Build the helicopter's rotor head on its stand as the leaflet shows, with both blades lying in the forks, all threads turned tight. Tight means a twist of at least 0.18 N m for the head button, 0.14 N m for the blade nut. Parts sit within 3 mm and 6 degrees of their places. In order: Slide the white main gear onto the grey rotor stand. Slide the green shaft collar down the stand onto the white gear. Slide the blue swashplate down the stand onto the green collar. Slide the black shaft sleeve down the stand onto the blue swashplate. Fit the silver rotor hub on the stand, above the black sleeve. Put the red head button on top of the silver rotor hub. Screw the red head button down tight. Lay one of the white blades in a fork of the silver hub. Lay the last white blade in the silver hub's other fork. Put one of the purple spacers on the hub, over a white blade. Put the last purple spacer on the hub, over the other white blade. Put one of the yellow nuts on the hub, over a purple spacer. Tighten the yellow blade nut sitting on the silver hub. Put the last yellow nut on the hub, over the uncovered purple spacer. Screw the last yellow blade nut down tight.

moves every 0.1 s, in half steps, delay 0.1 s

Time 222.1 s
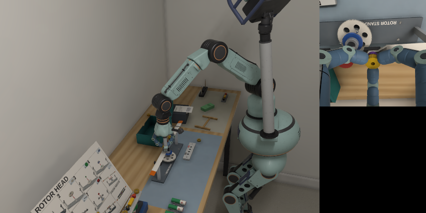C529 R492729561500600500414500449016t500484632i514508632m486508632e557621597

R503500499500618500500
R502500501500620500500
R500500500501618498500
R500500500501618498500
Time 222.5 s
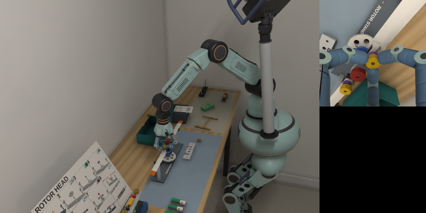C529 R492729561500600500406500535016t500484632i514508632m486508632e557621597

R500500500500620500500
R502500501500616500500
R503500499502618501500
R501500498502618501500
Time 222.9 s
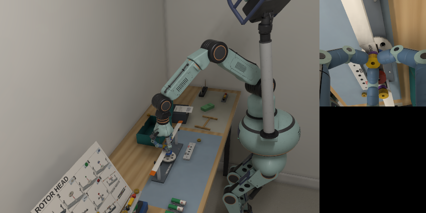C529 R492729561500600500468500595016t500484632i514508632m487508632e557622597

R500500500500618500500
R500500500500618500500
R500500500500612500500t500503498i494497496m504497497
R500500500500576500500t500501499i498499499m501499499
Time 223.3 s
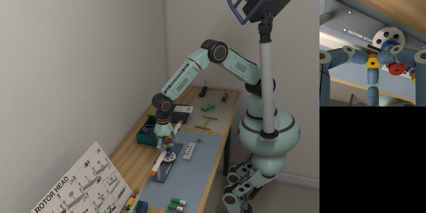C529 R492729560500600500553500585016t500484632i514508632m487508632e557622597

R500500500500528500500t500499500i501501500m499501500
R500500500500462500500t500497500i503502500m497502500
R500500500500408500500t500497500i503502500
R500500500500384500500
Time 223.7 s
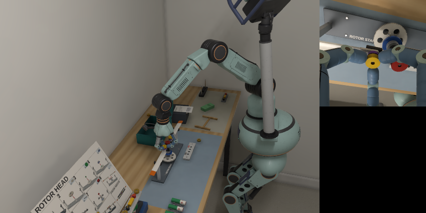C529 R492729560500600500554500584021t500482633i516509632m485509632e557621597

R500498500500380500500
R500496500500378500500t500499500m499500501
R500496500499382502500
R500498500499382502500
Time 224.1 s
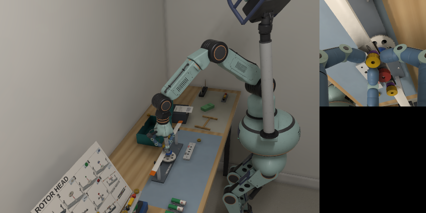C529 R492729560500600500468500595024t500480633i518510633m483510632e557622597

R500500500500380500500m499500500
R500500500500380500500
R500500500500382500500
R500500500500382500500
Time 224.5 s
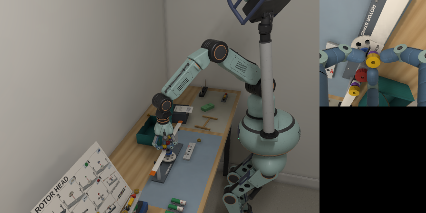C529 R492728560499600500406499533025t500480633i518510633m482510633e557621597

R500500500500382500500
R500500500500382500500
R500500500500380500500
R500500500500380500500
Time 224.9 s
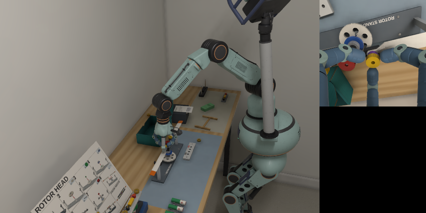C529 R492728560499600500415500448025t500480633i518510633m482510633e557621597

R500500500500380500500
R500500500500380500500
R500500500500380500500
R500500500500380500500
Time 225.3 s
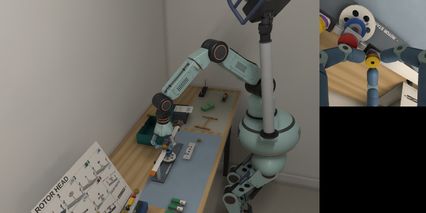C529 R492728560500600500488500401025t500480633i518510633m482510633e557621597

R500500500500382500500
R500500500500380500500
R500500500500380500500
R500502500500378500500
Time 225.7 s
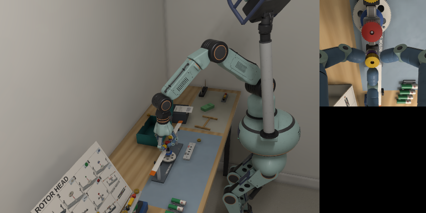C529 R493728561500600500571500429025t500480633i518510633m482510633e557621597

R501504498500382500500t500505500i496498500m504498500
R501504498499382502500
R500502500497388501500t500505500i496498500m504498500
R500500500500430500500t500499500i499500500m504497500
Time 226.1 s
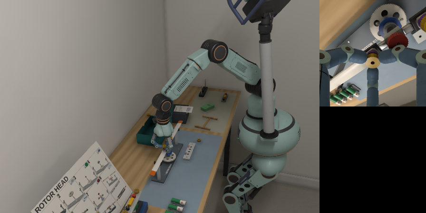C529 R492729560500600500598500520018t500483633i515509633m485508633e557621597

R500500500t500500499i499499499m501499499
R500500500500496500500t500503497i496497497m504498497
Rt500506497i493495496m506498496
R500500500t500506497i492495495m507497496
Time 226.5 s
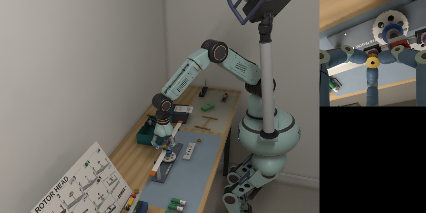C529 R492729560500600500595500531017t500483632i514509633m486507632e557622597

R500500500500508500500
R500500500500550500500
R500500500500594500500m506497496
R502500501500614500500
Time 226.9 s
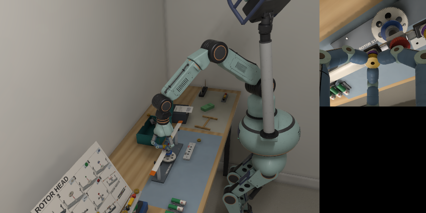C529 R492729560500600500600500506016t500484632i514508632m487508632e557622597

R502500501501618498500
R502500501501618498500
R502500501500618500500
R502500501500620500500
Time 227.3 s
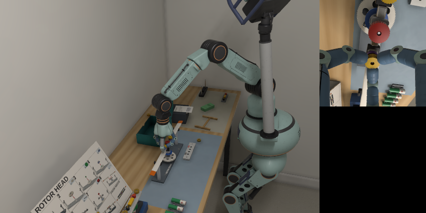C529 R492729560500600500568500427016t500484632i514508632m487508632e557622597

R502500501501620498500
R502500501501620498500
R502500501500620500500
R502498501500618500500
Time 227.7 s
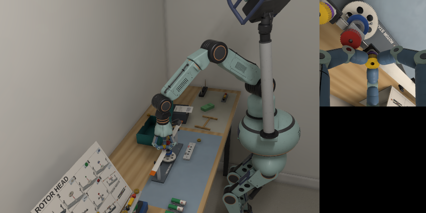C529 R492729560500600500485500401016t500484632i513508632m486508632e557622597

R502498501501618498500
R502500501501620498500
R502500501500618500500
R502498501500618500500
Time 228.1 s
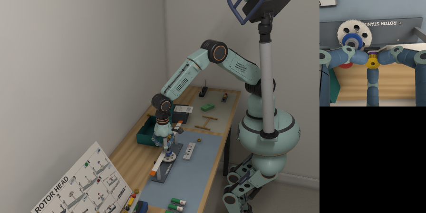C529 R492729560500600500414500449016t500484632i513508632m486508632e557622597

R501498498500618500500
R501500498500618500500
R502500501500616500500
R500498500501618498500
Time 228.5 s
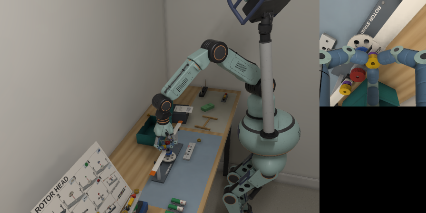C529 R492729561500600500411500545016t500484632i514508632m487508632e557621597

R501498498501620498500
R500500500500618500500
R500498500502616501500
R500498500502618501500
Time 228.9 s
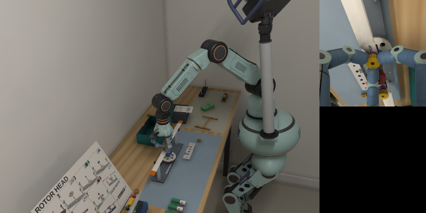C529 R492729561500600500468500595016t500484632i514508632m487508632e557622597

R501500498500618500500
R500498500500620500500
R500498500501612498500t500503499i495496497m505496497
R500500500500574500500t500501499i498499499m502499499
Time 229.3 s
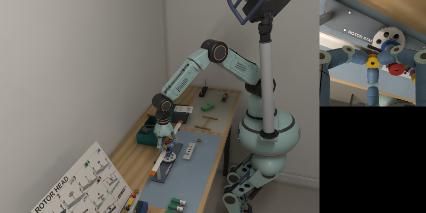C529 R492729560500600500554500584016t500484632i514508632m487508632e557622597

R500500500500526500500t500499500i501501500m499501500
R500498500500462500500t500497500i503502500m497502500
R500500500500408500500t500497500
R500498500500386500500
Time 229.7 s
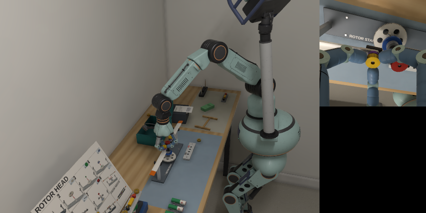C529 R492729560500600500554500584021t500482633i516509633m485509632e557622597

R500498500500378500500m498501500
R500498500499380502500
R500498500497378501500i501500500
R500498500500380500500
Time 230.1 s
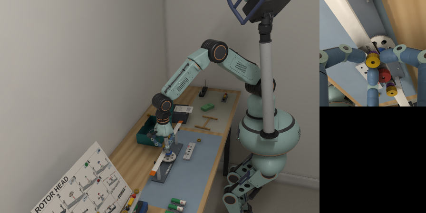C529 R492729560500600500468500595024t500480633i517510633m483510632e557621597

R500500500500380500500
R500500500500380500500
R500500500500380500500
R500500500500380500500
